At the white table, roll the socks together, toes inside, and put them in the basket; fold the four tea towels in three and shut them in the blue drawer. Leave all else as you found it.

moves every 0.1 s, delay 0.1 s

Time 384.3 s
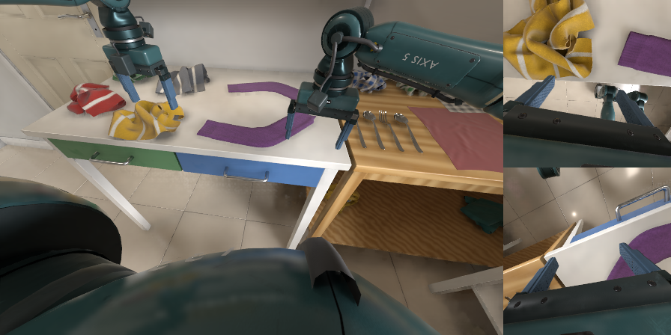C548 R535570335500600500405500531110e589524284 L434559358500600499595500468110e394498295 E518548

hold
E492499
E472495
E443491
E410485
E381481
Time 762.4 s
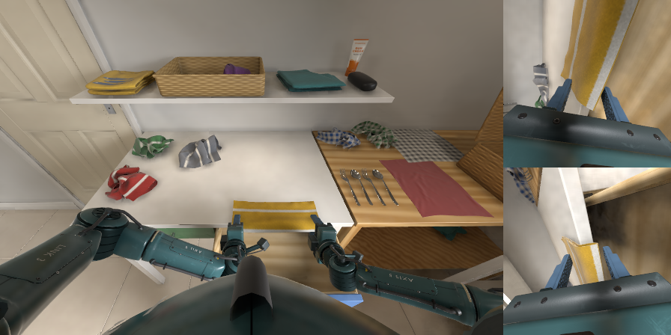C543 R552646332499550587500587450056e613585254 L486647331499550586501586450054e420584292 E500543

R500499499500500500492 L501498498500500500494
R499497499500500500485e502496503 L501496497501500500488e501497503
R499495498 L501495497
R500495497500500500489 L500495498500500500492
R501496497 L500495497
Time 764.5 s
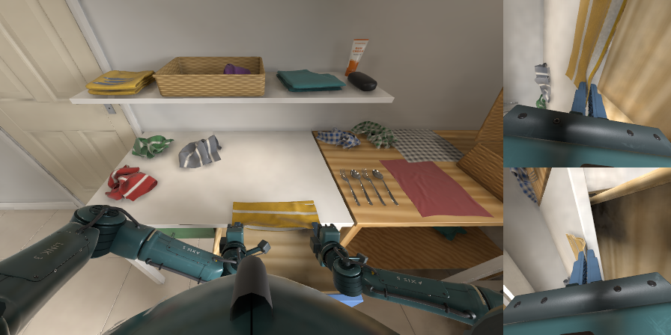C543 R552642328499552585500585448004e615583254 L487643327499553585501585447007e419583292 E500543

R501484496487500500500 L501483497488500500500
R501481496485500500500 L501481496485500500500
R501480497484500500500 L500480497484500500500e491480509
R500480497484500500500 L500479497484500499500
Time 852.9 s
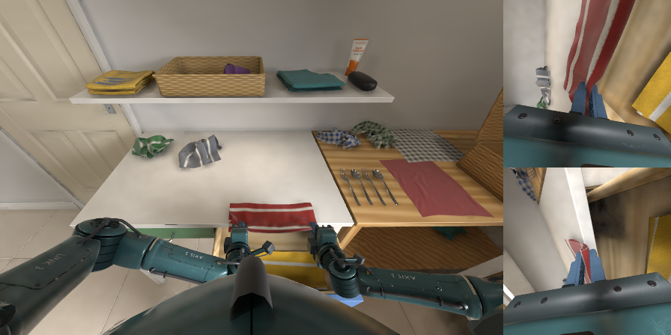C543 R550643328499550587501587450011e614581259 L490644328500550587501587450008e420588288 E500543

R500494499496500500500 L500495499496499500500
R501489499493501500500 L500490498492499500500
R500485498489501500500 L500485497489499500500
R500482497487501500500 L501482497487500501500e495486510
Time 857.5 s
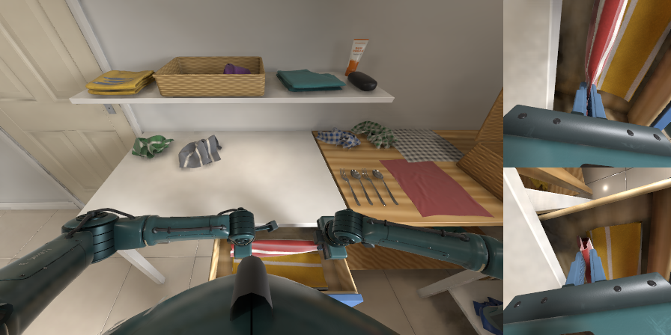C543 R554649313500597523501523403012e617571268 L492650313500597523501523403004e418585290 E500543

R500512486502500500500 L500512487502500500500
R500511487 L500511487
R500511486501500500500 L500511486
R500510486 L500511486501500500500
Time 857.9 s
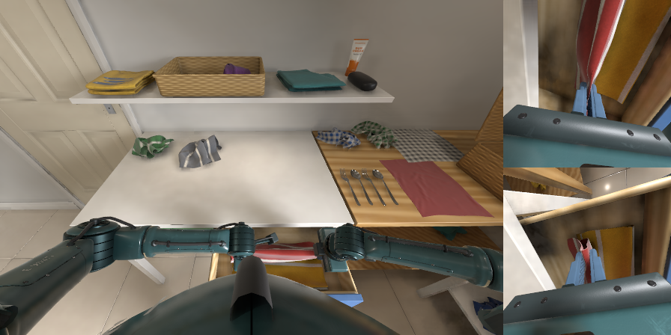C543 R554654308500597526501526403012e617573264 L493655307500597525501525403004e418589287 E500543

R500510486 L500511486
R501510486 L500510486
R501510485 L500510486
R500510485 L500510485
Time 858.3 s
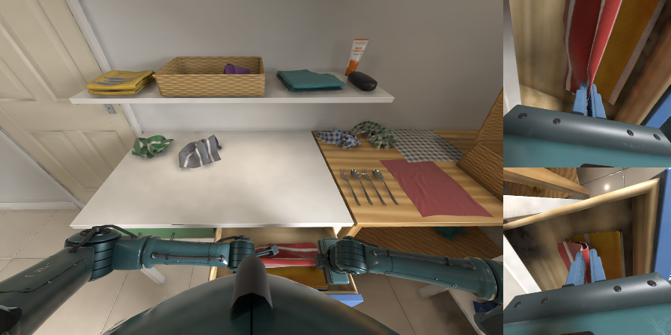C543 R554658302500597526501526403012e618574262 L493659301500597526501526403004e418591284 E500543

R500510486 L500509485
R500509487 L500509487
R500507490 L500507491
R500504494 L500504494
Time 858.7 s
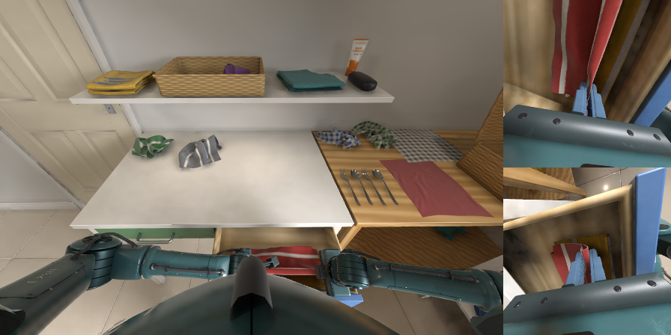C543 R554662296500597526501526403012e618576259 L493663296500597526501526403004e418594282 E500543

L500501497
hold
R500500500
hold
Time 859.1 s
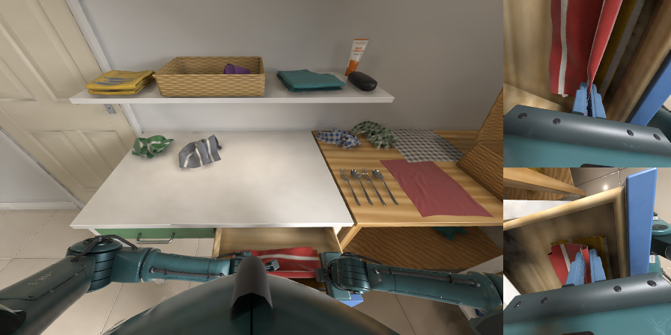C543 R554663295500597526501526403012e618576259 L493664294500597526501526403004e418595281 E500543

hold
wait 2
R500500499500500500510 L500501500500500500508
hold
R500500498e500498502 L500501499500500500511
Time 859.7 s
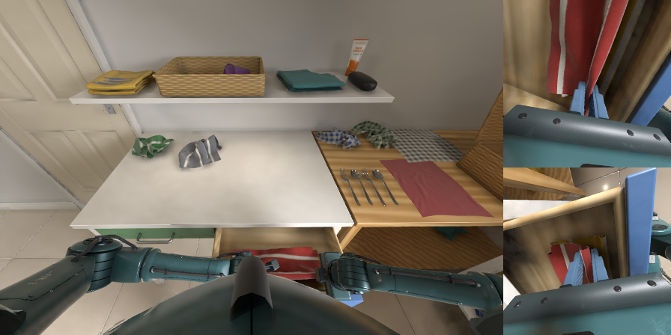C543 R554663295500597526501526403021e618576258 L493664294500597526501526403012e418595281 E500543

L500500498
R500500499 L500500498500500501503
hold
R500500499
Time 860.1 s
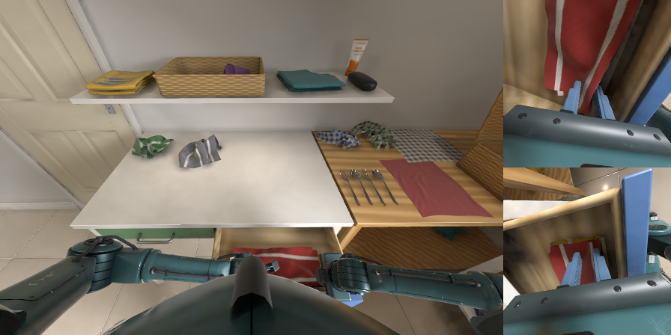C543 R554663294500597526501526403022e618576259 L493664294500597526501526403024e419595281 E500543

R500500499501500500503 L501500500
hold
hold
hold
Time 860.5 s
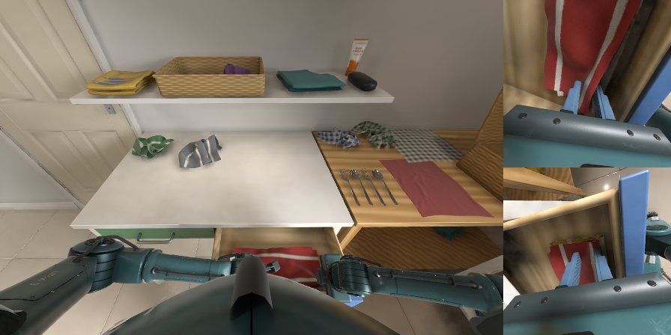C543 R554663294500596527501527404025e618576259 L493664294499597526501526403024e419595281 E500543

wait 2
R500498499499500500500 L500498499499500500500
R499494498497500500500 L499495497498500499500
R499489496495500500500 L499490495496500499500
R500486495494500500500 L500486494495500500500
R501483497494500500500 L500482496495500500500e499493508
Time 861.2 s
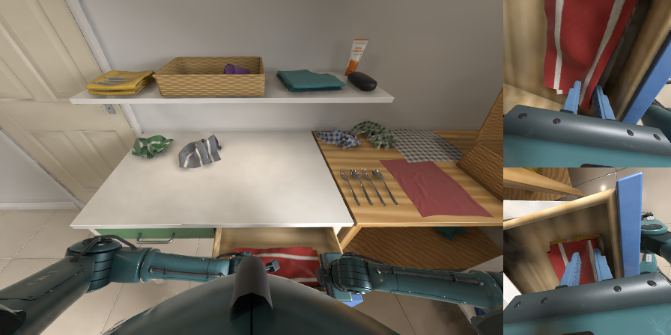C543 R554661293500597523501523403025e618575259 L493662292500597523501523403024e418595281 E500543

R500481499495500500500 L500481499495500500500
R499480502496499500500 L499480502495500500500
R500481503496500500500 L500481503495500500500
R500481506496500500500 L500481505496500500500
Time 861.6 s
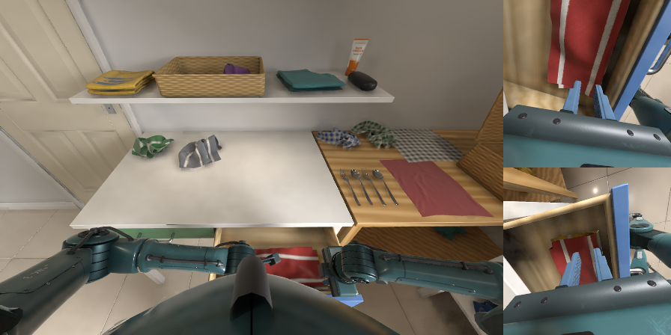C543 R554653292500599516501516401025e620571260 L493654292500599516501516401024e417591284 E500543

R500482507497500500500 L500482507
R500483510498500500500 L500483510498500500500
R500484511 L500484511
R500485512499500500500 L500484512
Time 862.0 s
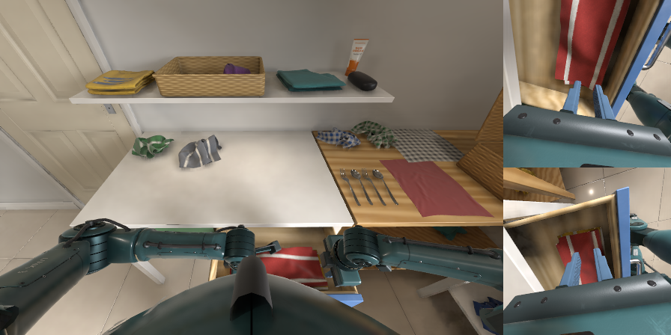C543 R554645296500599511501511401025e621568262 L493646295501599512501512401024e417588287 E500543

R500486511 L500486510
R500490508 L500489508
R500494505 L500493504499500500500
R500497503 L500497503
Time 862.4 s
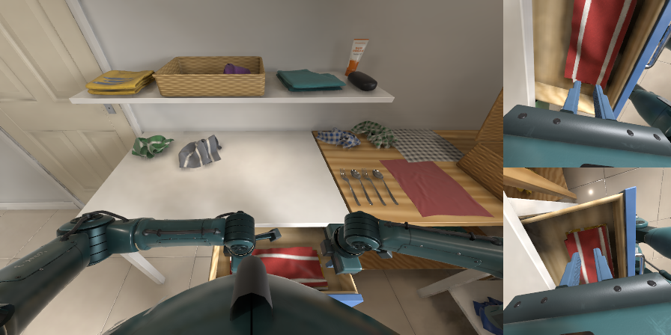C543 R554640300500599510501510401025e621566264 L492640299501599511501511401024e417586289 E500543

hold
hold
hold
L497496504501502501500
L494491509503505501504
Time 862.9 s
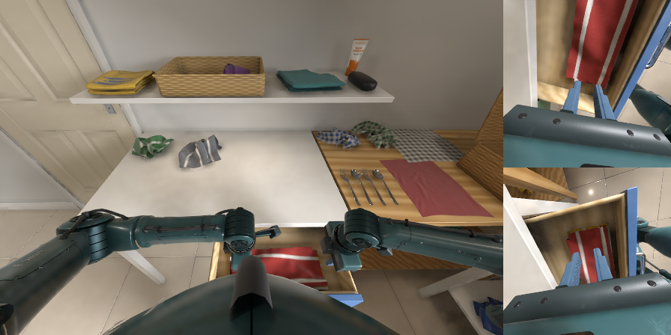C543 R554639301500599510501510401025e621566264 L492640300501599510501510401024e417585289 E500543

L488484518505509502500
L482478525507512503500
L478474531508515503500
L478476532509516504504
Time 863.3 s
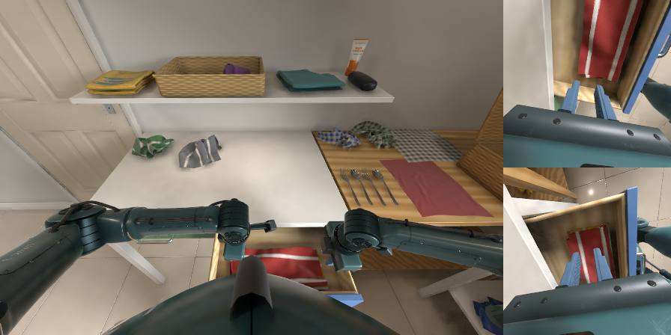C543 R554639301500599511501511401025e621566264 L488633307499599517489517402028e413580292 E500543

L479483534509516506500
L481492534510516507500
L482497535510516508500
L482498535510516508504
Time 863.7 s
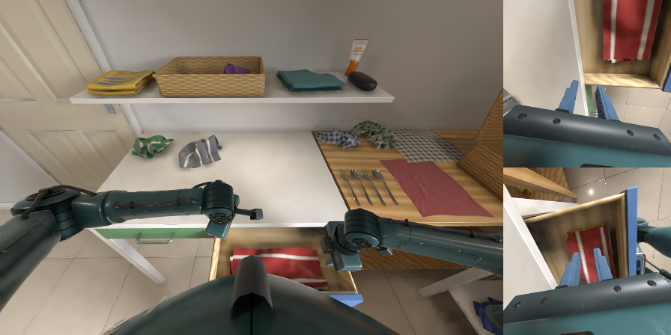C543 R554639300500599511501511401025e621566264 L479626321498595530465528411032e405571294 E500543

L482497535510516508500
L482497536510516508500e489484500
L482497535510516508500
L482497535511516508504
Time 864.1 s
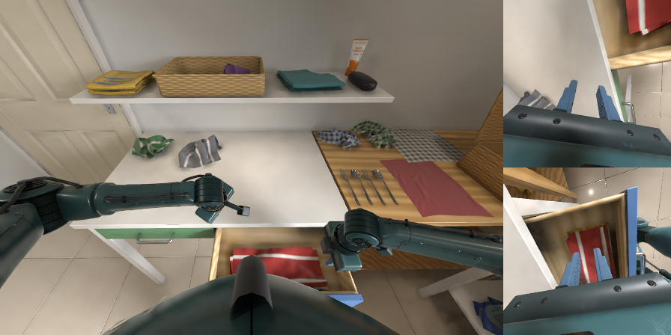C543 R554639301500599511501511401025e621566264 L471626335496589545442534426036e401565294 E500543

L481498535510516508500
L482498536510516508500
L482501537510514509500
L483503540511513511500
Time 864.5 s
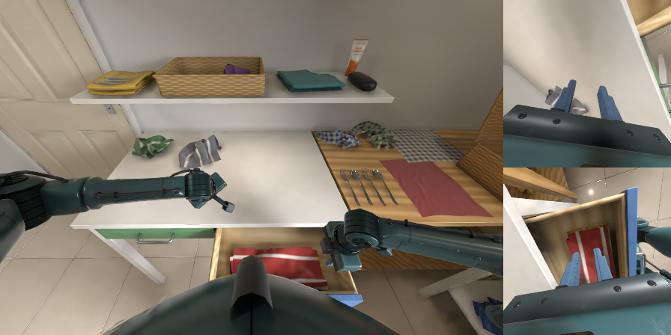C543 R554639300500599511501511401025e621566264 L464625350498581558422535448040e397561292 E500543

L483506542511512512500
L484507543511511513504
L484508544511511513500
L484508544511511513503e512501508
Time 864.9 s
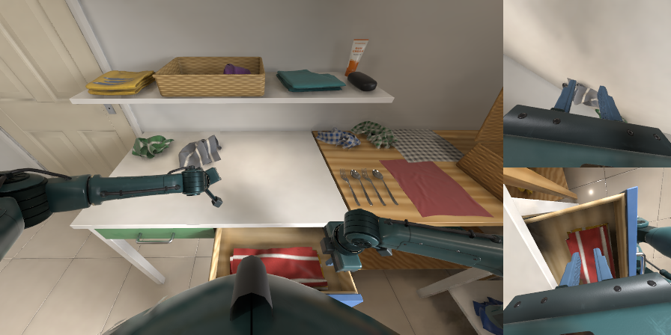C543 R554639300500599511501511401025e621566264 L457627368496571570409527468041e398560294 E500543

L484509542511510513500
L485507538510509512500
L489506528508507509500
L494503518505505505500
